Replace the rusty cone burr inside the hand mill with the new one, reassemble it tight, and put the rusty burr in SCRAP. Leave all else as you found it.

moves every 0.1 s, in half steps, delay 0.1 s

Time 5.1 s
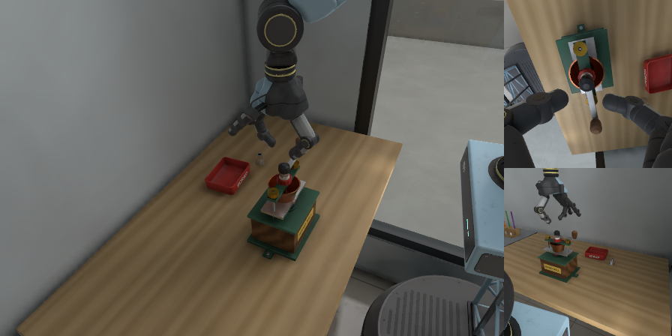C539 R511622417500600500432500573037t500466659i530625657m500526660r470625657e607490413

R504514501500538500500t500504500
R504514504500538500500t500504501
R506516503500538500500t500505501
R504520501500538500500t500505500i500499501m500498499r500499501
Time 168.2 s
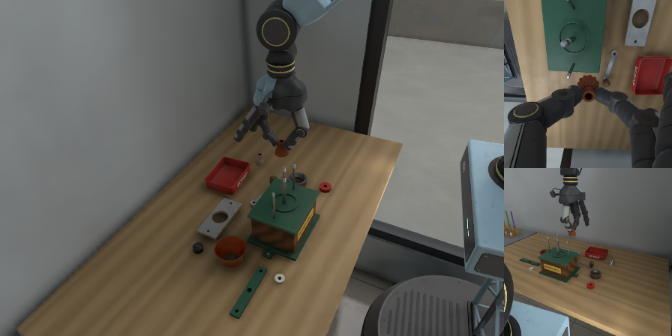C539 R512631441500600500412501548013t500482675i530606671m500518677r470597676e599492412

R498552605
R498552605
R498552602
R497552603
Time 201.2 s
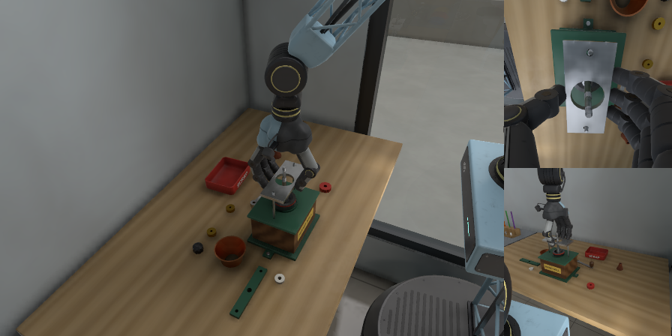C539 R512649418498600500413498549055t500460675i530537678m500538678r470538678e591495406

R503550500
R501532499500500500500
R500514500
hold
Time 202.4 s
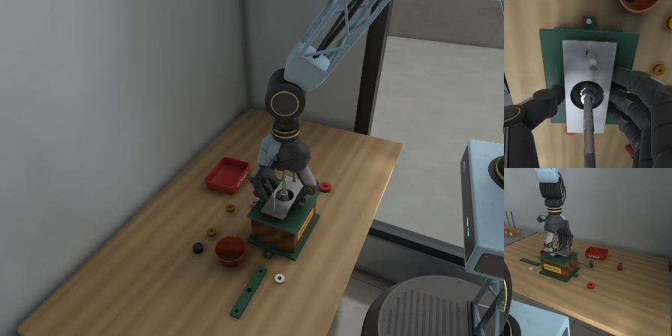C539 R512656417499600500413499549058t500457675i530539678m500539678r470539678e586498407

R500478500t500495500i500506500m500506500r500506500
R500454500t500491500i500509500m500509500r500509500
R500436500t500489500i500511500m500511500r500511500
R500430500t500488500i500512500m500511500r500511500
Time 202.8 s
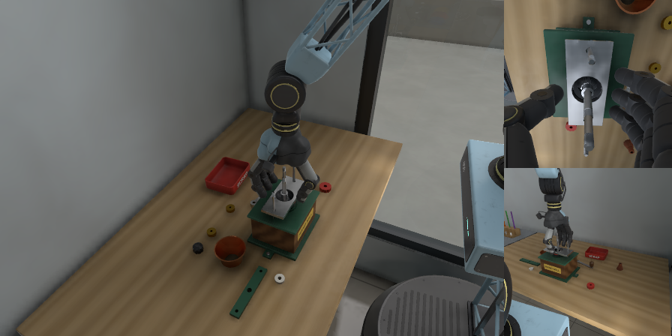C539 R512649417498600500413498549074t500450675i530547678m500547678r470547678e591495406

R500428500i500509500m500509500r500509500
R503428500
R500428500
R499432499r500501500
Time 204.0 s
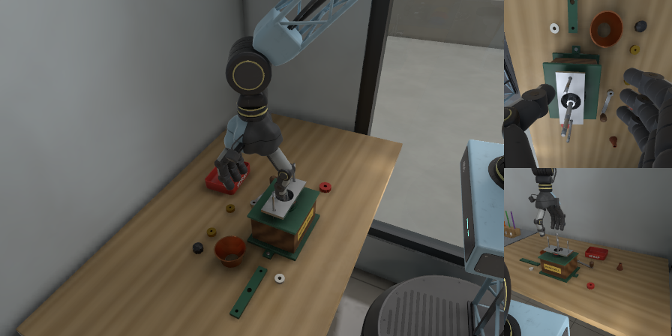C539 R492639404500600500413500548090t500442675i530556678m500556678r470556678e583499402

R427574451
R437586458
R454596469499500501500
R469600478
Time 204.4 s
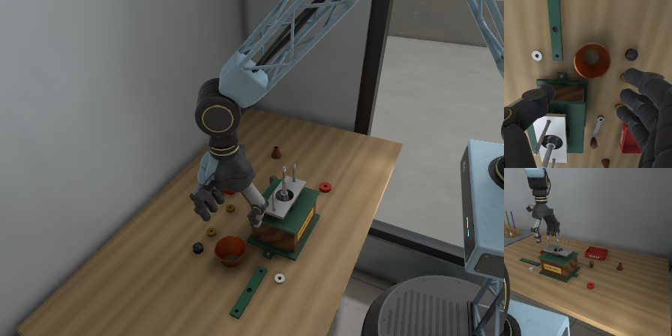C539 R479655395501600500412500548090t500442675i530556678m500556678r470556678e566510398

R483586489
R493564496
R500534500
hold
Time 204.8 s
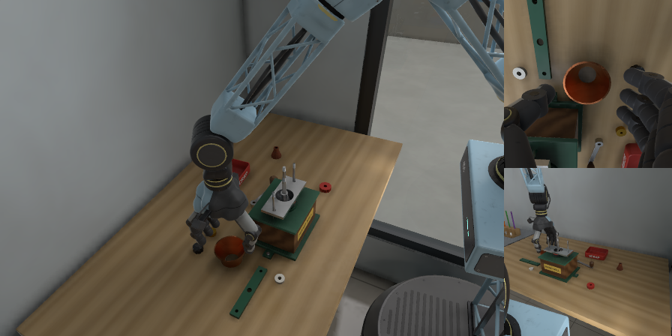C539 R477669394500600500412500548090t500442675i530556678m500556678r470556678e557517397

R501500501
hold
hold
R500512500
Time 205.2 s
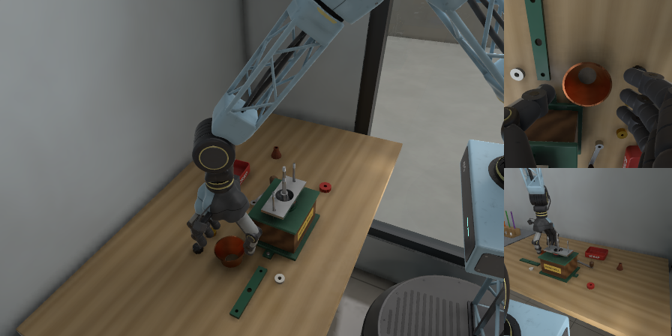C539 R477669394500600500412500548090t500442675i530556678m500556678r470556678e558517397

R501524501
R501536501
R501536501
R501532501
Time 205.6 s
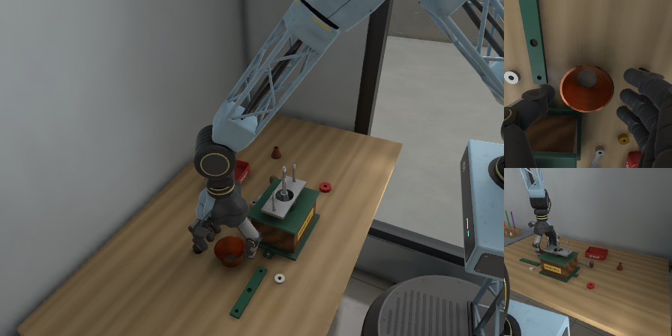C539 R477675394500600500412500548090t500442675i530556678m500556678r470556678e554520397

R500526500
hold
R500506500
hold
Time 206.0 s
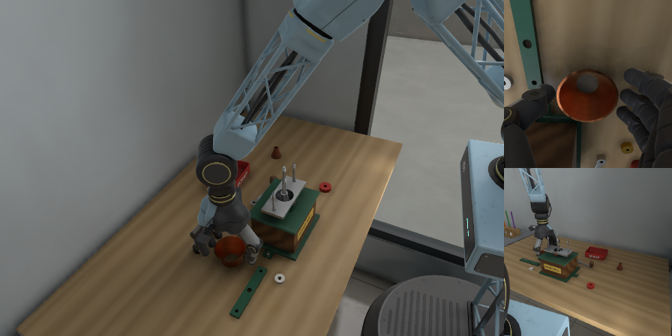C539 R477679394500600500412500548090t500442675i530556678m500556678r470556678e553522397

hold
Rt500504500i500497500m500496500r500496500
Rt500506500i500495500m500495500r500495500
Rm500495500r500495500
Rt500505500i500495500m500495500r500495500
Rt500505500i500495500m500495500r500495500
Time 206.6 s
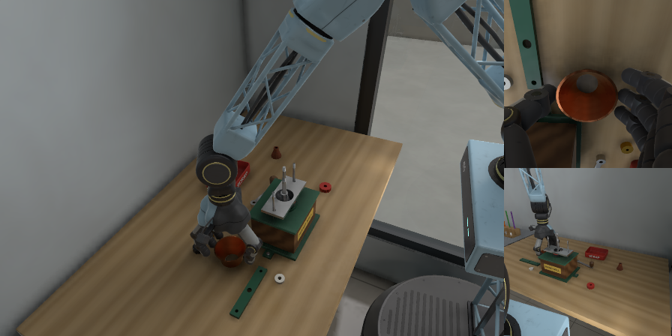C539 R477679394500600500412500548081t500447675i530551678m500551678r470551678e553522397

Rt500505500i500495500m500495500r500495500
Rt500505500i500495500m500495500r500495500
Rt500505500i500495500m500495500r500495500
Rt500499500i500495500m500495500r500495500
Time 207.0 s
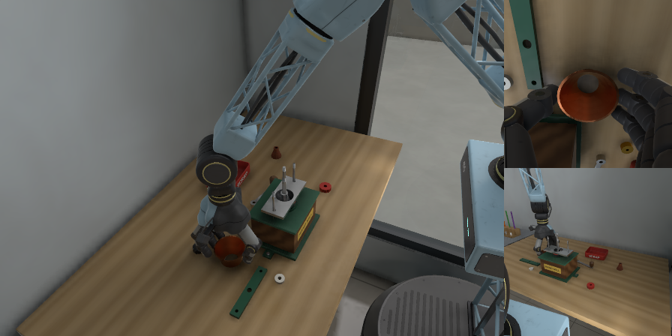C539 R477679394500600500412500548071t500452675i530546678m500546678r470546678e553522397

Ri500495500m500501500r500495500
Ri500495500m500501500r500495500
Ri500495500r500495500
Ri500495500r500495500
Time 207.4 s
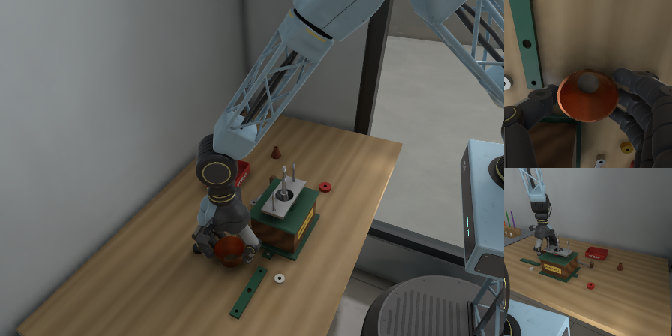C539 R477679394500600500412500548072t500451675i530540678m500546678r470540678e553522397

Ri500495500r500495500
Ri500495500r500495500
Ri500495500r500495500
Ri500495500r500495500
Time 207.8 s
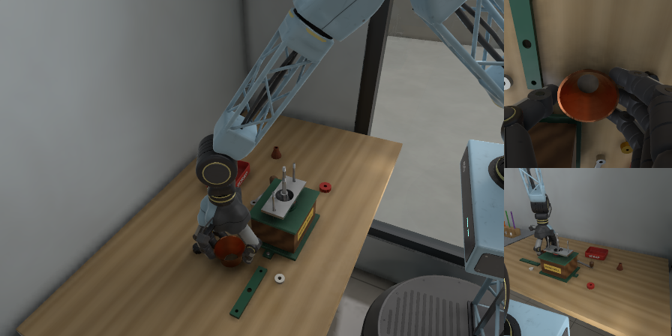C539 R477679394500600500412500548072t500450675i530534678m500546678r470534678e553522397

Ri500495500r500495500
Ri500500499r500495500
Rt500502501i500499500m500499500r500500499
Rt500503501r500501500
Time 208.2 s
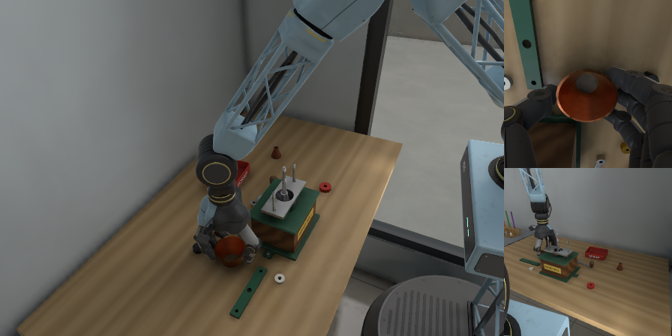C539 R477679394500600500412500548073t500450675i530532678m500546678r470530678e553522397

Rt500503500i500498500
R500484500
R500458500i500497499m500499500r500498500
R504426501
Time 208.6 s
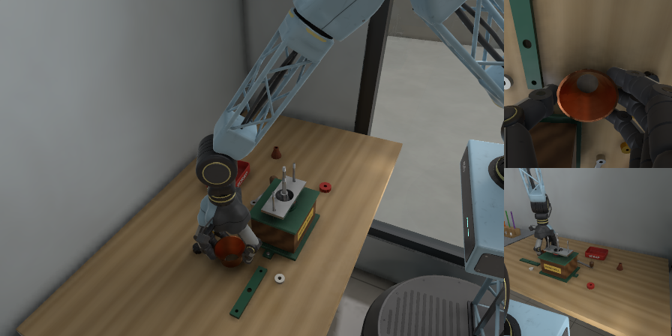C539 R477676394500600500412500548071t500451676i530533678m500545678r470532678e554520397

R509402506
R516388513
R523384517
R531388522
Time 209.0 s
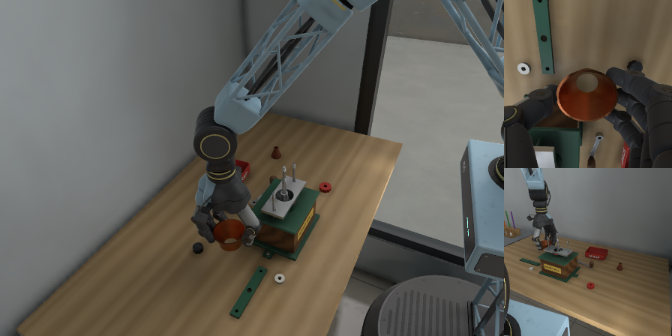C539 R479658395499600500412499548071t500451676i530532678m500545678r470531678e567509399

R540392528
R550398535
R557404539
R564412543
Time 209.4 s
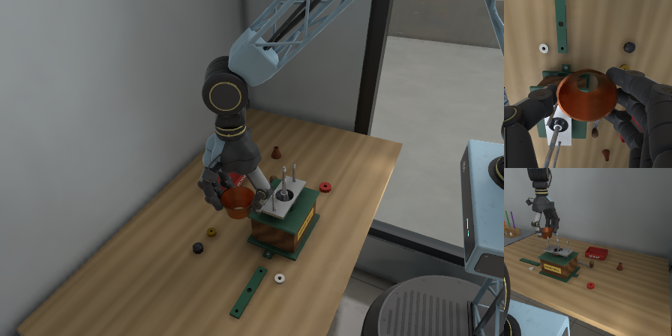C539 R488636401499600500412499548071t500451676i530532678m500545678r470531678e584498401

R570418549
R577426553
R581436557
R573472549
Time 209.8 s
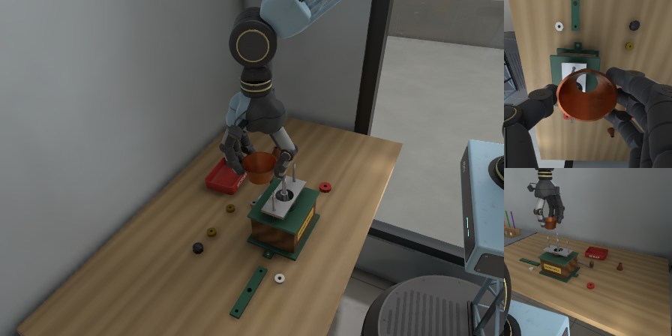C539 R502620411499600500412499548071t500451676i530532678m500545678r470531678e604490403

R553526538
R530572521
R513588510
R506584503
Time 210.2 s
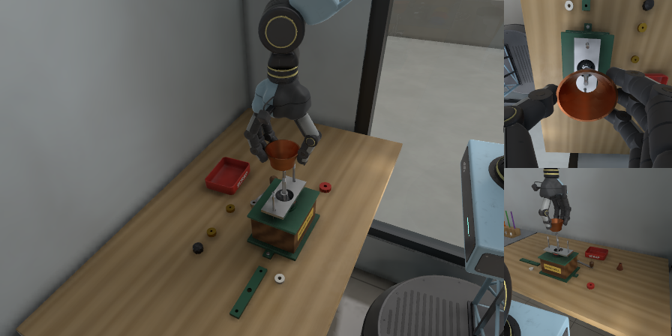C539 R511627417500600500412500548071t500451676i530532678m500545678r470531678e604490405

R500580500
R500572500
R500556500
R500532500
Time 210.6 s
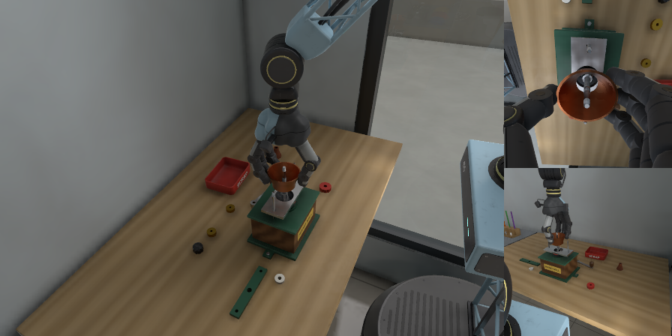C539 R512642418500600500412500548071t500451676i530532678m500545678r470531678e594494406

R500514500
R500502500
hold
hold
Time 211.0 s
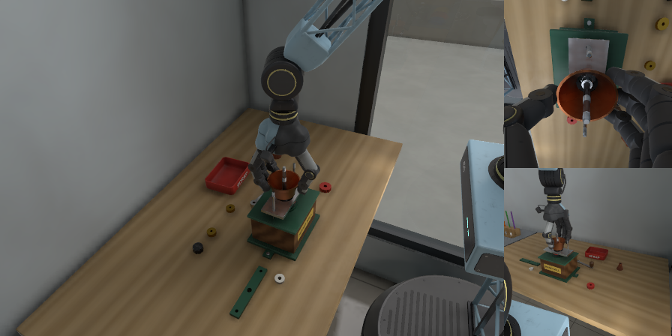C539 R512645418500600500412500548071t500451676i530532678m500545678r470531678e593494406

hold
R500500500503500500500
R503502500506500500500
R503506500
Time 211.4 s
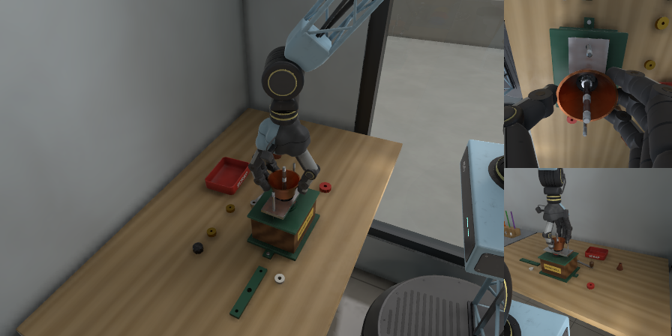C539 R512646418500600502412499548071t500451676i530532678m500545678r470531678e593494405

R501508501
R500512500
R500512500
R501510499
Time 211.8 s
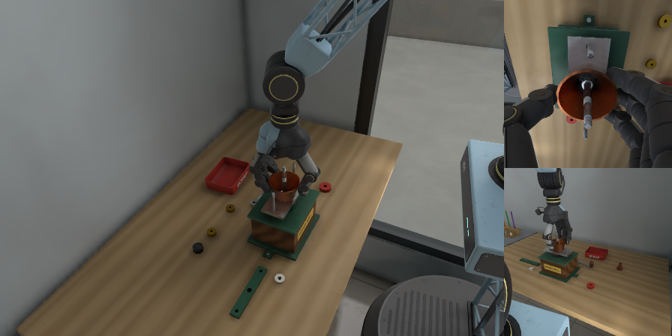C539 R512648418500600502412499548071t500451676i530532678m500545678r470531678e591495405

R500504500
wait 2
Rt500501500i500499500
R500500500500498500500t500499500i500499500r500501500
Ri500501500m500501500
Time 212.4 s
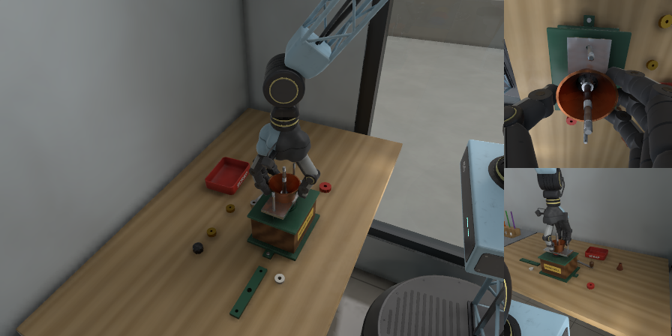C539 R512648418500600502412499548071t500451676i530532678m500545678r470531678e591495405

R500500500500500500500t500499500i500501500
Rt500499500i500502500m500502500r500502500
Rt500498500i500502500m500502500
Rt500495500i500505500m500506500r500506500
Rt500492500i500512500m500508500r500511500
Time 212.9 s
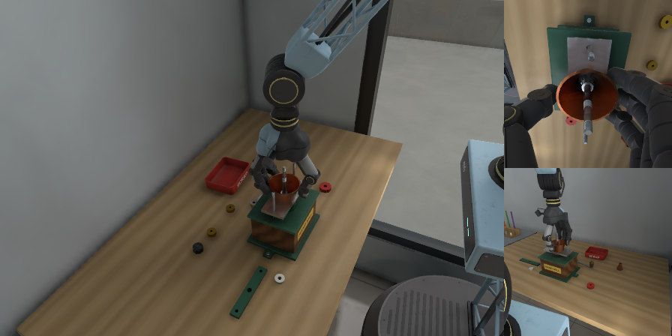C539 R512648418500600502412499548074t500449676i530534678m500546678r470533678e591495405

Rt500489500i500518500m500511500r500517500
Rt500491500i500518500m500509500r500519500
Rm500505500
R501496501t500499500m500501500
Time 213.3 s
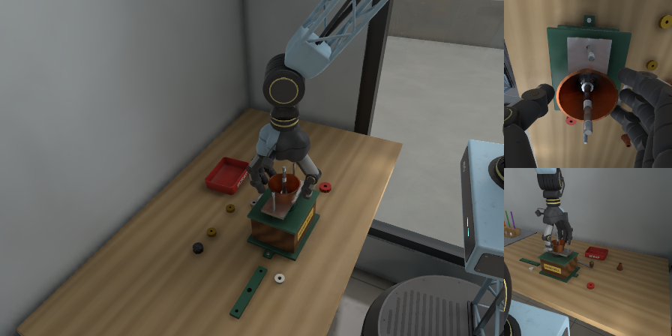C539 R512648418500600502412499548095t500439676i530552679m500558678r470551679e591495405

R501476501t500501500m500498500
R500456500t500502500
R500438500t500503500
R500434500t500503500
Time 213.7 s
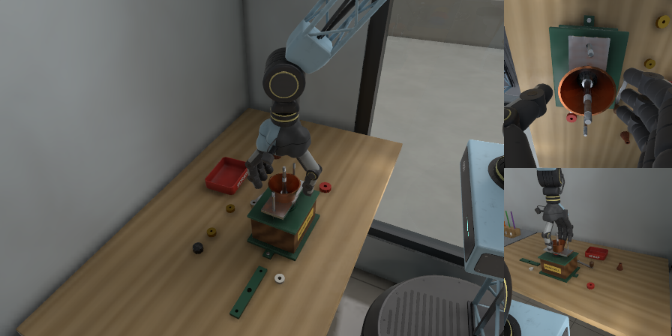C539 R512643418500600502412499548094t500439676i530556678m500557678r470556679e596493405

R500430500
R500434500
R499446499499500499500
R499460499496500499500
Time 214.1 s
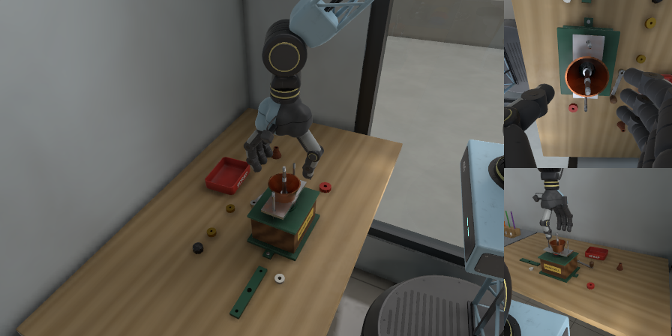C539 R512629418499600502412498548092t500441676i530556678m500556678r470556679e604490404

R499480499496500499500
R500492500
hold
hold
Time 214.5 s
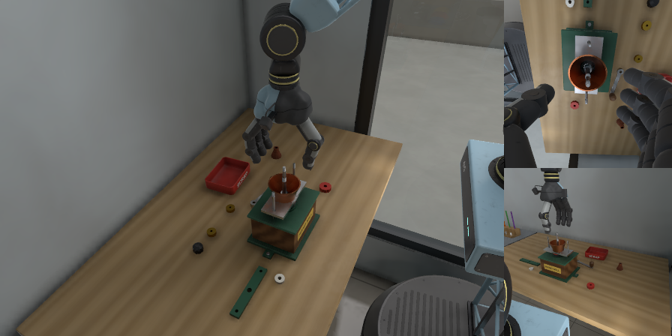C539 R512625417500600500412500548092t500441676i530556678m500556678r470556679e606490404

Rt500499501i500504500m500502501r500504500
Rt500490503i500522500m500510502r500522500
Rt500480503i500541495m500522502r500541495
Rt500471500i500547490m500528499r500547489
Rt500474497i500539485m500523497r500539485
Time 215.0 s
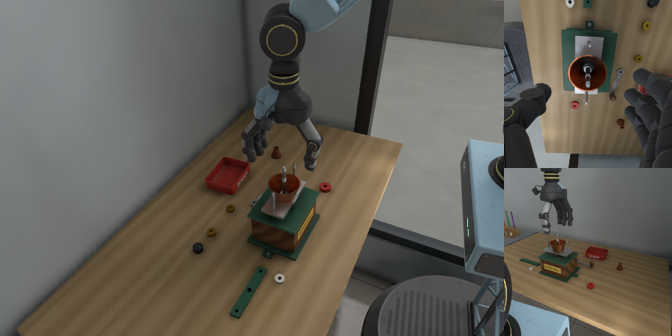C539 R512625417500600500412500548121t500428679i530586677m500572681r470586677e606490404

Ri500524487m500513498r500524487
Rt500493498i500516489r500514491
Ri500511492m500502500r500510492
Ri500507494r500508494
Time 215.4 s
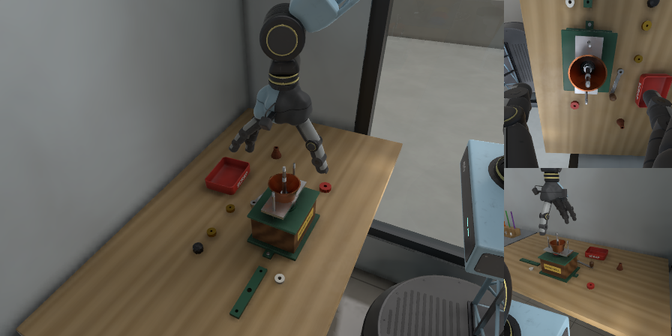C539 R512625417500600500412500548152t500408676i530620661m500590678r470618662e606490404

Rt500503500i500503497m500497500
Rt500507500m500493500
Rt500510500m500490500
Rt500511500m500490500
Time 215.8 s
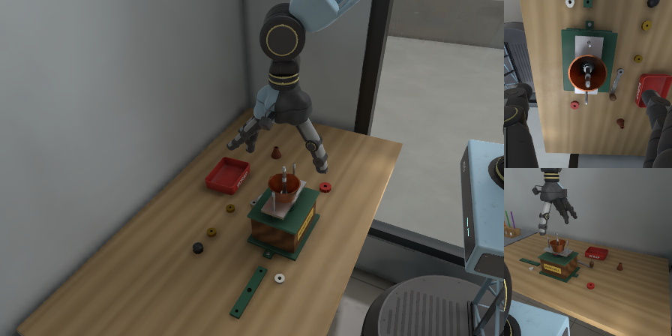C539 R512625417500600500412500548146t500414676i530620661m500583679r470625657e606490404

Rt500510499m500490499
Rt500508499m500490499
Rt500506500m500490500
Rt500506500m500490500
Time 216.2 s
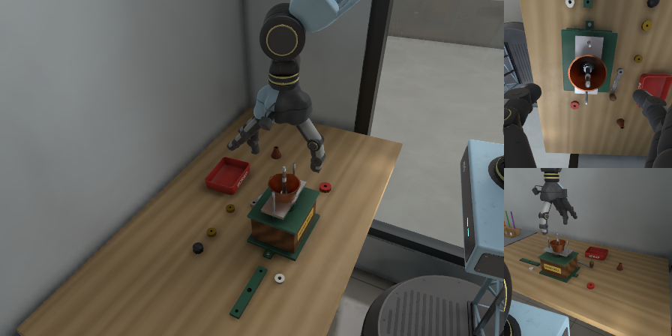C539 R512625417500600500412500548124t500424676i530620661m500571678r470625657e606490404

Rt500507500m500489500
Rt500508500m500488500
Rt500508500m500488500
Rt500508500m500488500
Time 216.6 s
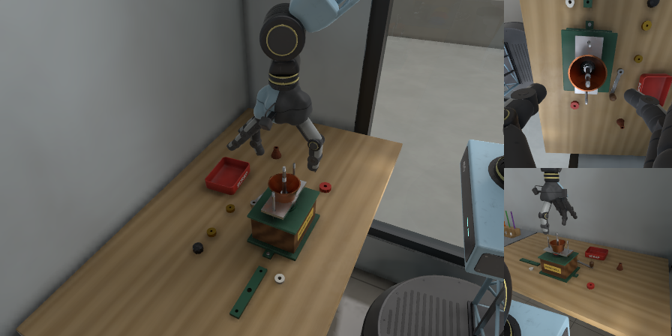C539 R512625417500600500412500548103t500432676i530620661m500558678r470625657e606490404

Rt500508500m500489498
Rt500509500m500489493
Rt500509500m500489488
Rt500510500m500489485
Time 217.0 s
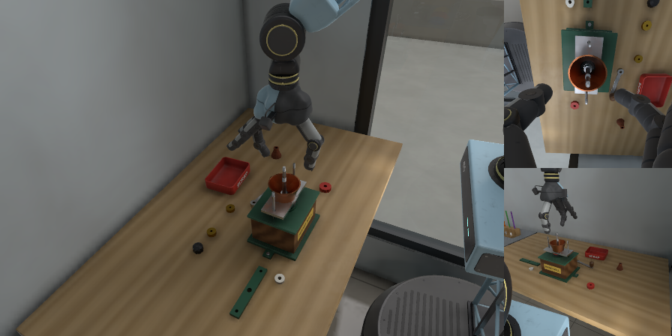C539 R512625417500600500412500548079t500440676i530620661m500543674r470625657e606490404

R496506490t500509500m500490489
R487520473t500509496m500490494
R475538454t500510491m500490498
R467554437t500511486m500494499
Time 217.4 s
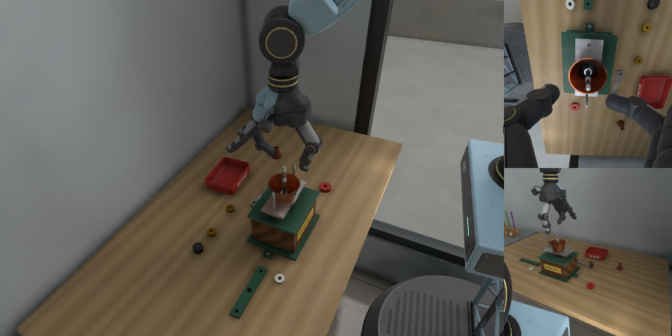C539 R510628414500600500412500548055t500451675i530620661m500530661r470625657e602491403

R462562424t500511485m500495500
R461564420t500510489
R459564418t500508495m500498500
R460564421499500501500t500507499
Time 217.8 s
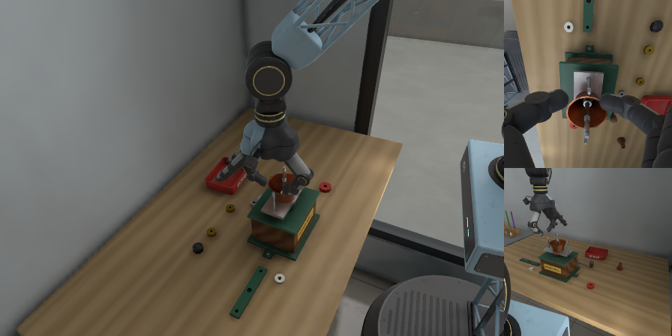C539 R503640399501600501412500548035t500466658i530620661m500524660r470625657e588496399

R460564421t500506501
R460564421t500505501
R461566423t500503500i500503497m500498499r500499501
R464572428i500501499r500497503
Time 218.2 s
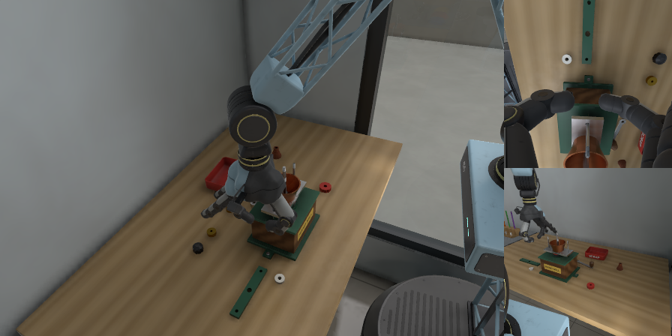C539 R494653383501600500412501548028t500472658i530620661m500524660r470625657e574505392

R470582440t500502500i500505496m500500501r500500499
R477590455i500503497m500501501r500501499
R487586470t500501500i500505496m500501500
R494570486i500505496
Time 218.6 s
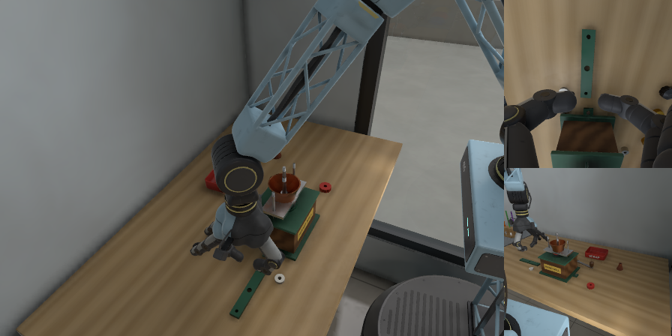C539 R488670372501600500412501548026t500474658i530620661m500523660r470624657e561515386

R499546496i500505496
hold
hold
R501498501i500501499
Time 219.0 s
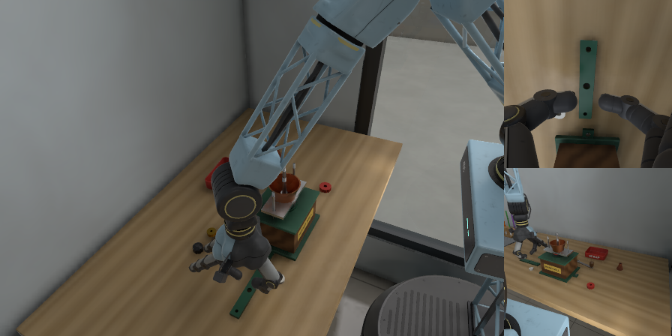C539 R488678371500600500412500548026t500474658i530623658m500523660r470625657e558518385

Ri500502498
R500502500
R501514501
R501528501
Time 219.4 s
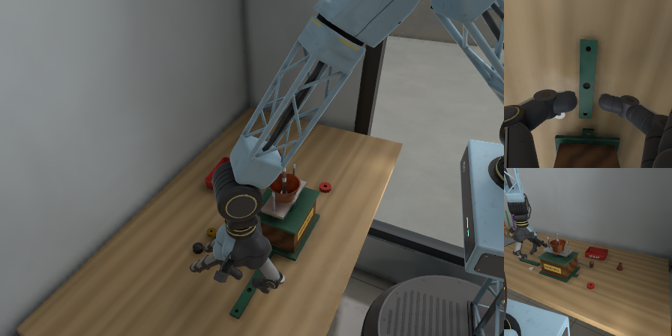C539 R488678371500600500412500548026t500474658i530623659m500523660r470625657e557518385

R501536501
R503534500
R503528500
R501524501
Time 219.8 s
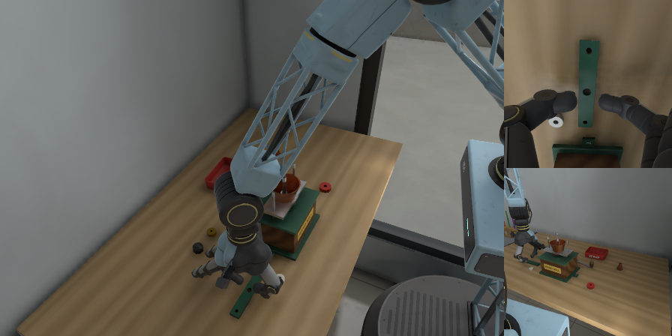C539 R488686371500600500412500548026t500474658i530623659m500523660r470625657e554522384

R499514501
hold
hold
hold
Rt500503500i500502498m500497500
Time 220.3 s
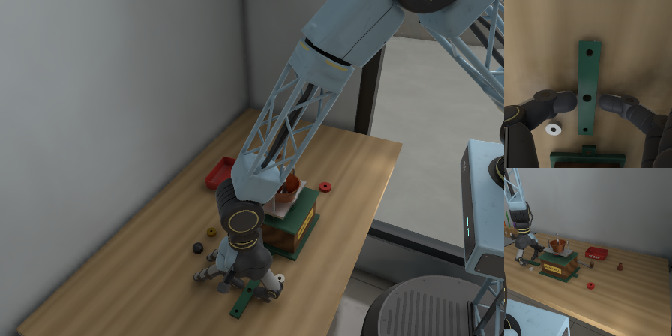C539 R488688371500600500412500548026t500474658i530623659m500523660r470625657e553523384

Rt500505500m500495500
hold
Rt500504500m500495500
Rt500503500m500495500
Rt500499500m500499500
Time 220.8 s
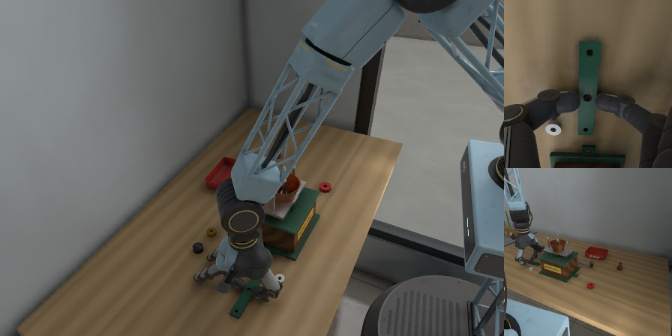C539 R488687371500600500412500548017t500479658i530622660m500519660r470625657e553523384

Rt500501498i500501499m500497498r500498502
Ri500498501m500496497r500495505
R500488500t500503498i500497503m500495498r500493506
R500464500t500504498i500497503r500493506
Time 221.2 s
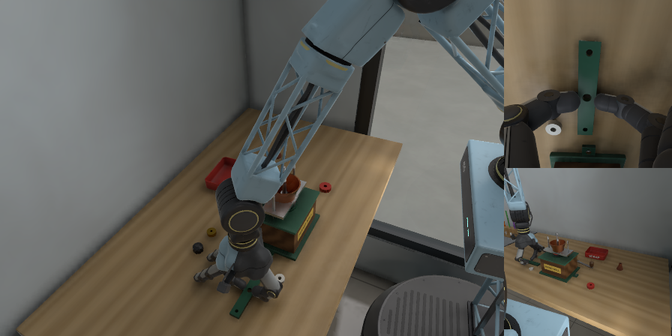C539 R488688371500600500412500548017t500478658i530618662m500518660r470622660e553523384

R501434501i500497502m500494498r500493505
R504410507t500505498i500495504m500493497r500493505
R507398513i500495503m500492496r500493505
R510394518t500506497i500497502r500492505
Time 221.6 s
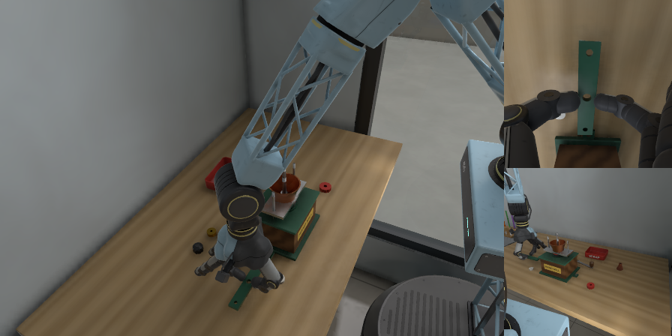C539 R489674372500600500412500548016t500478658i530612668m500518660r470613666e563514386

R513396524r500492505
R516400532i500494504r500492505
R520404542r500493504
R525408552
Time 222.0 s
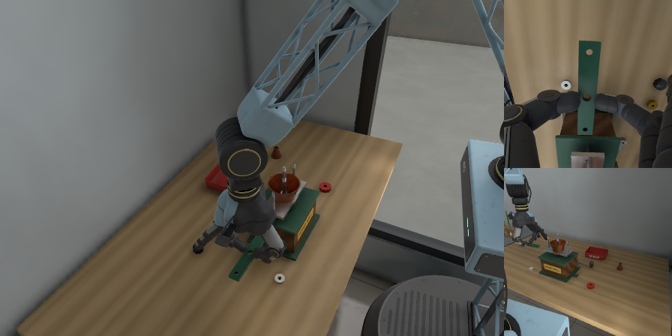C539 R491653377500600500412500548016t500478658i530607671m500518660r470604672e576503391

R529414559
R532422568r500497501
R536430575
R539438580r500497501
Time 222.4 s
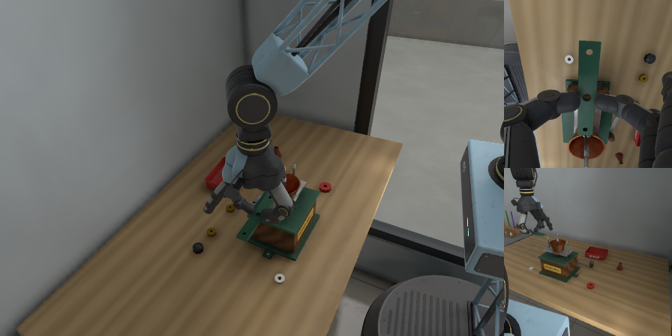C539 R497636389499600500412500548016t500478658i530605672m500518660r470599675e591495397

R541446584r500496502
R543454587
R543472587
R542494586
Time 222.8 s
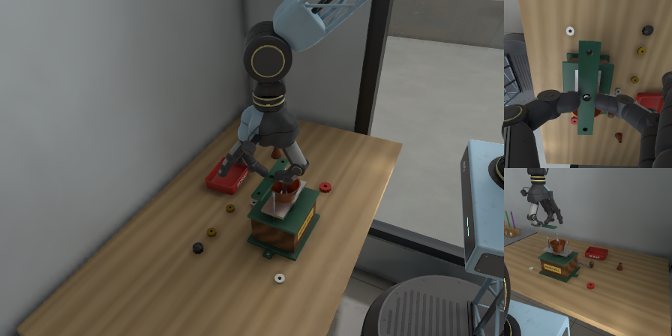C539 R506626406499600500412500548016t500478658i530604672m500518660r470595676e602491402

R532520568501502499500
R517538539
R507536513
R501520501
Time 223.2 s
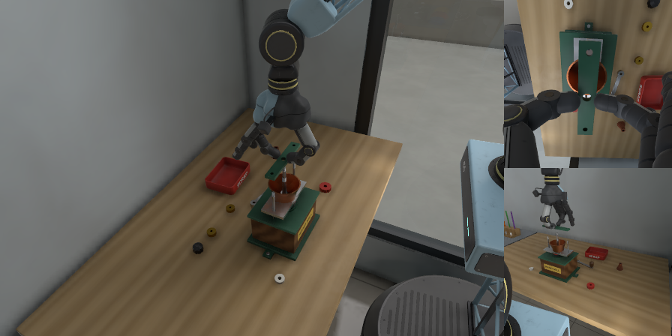C539 R512630418500600500413500548016t500478658i530604672m500518660r470594677e602491404

hold
hold
hold
hold
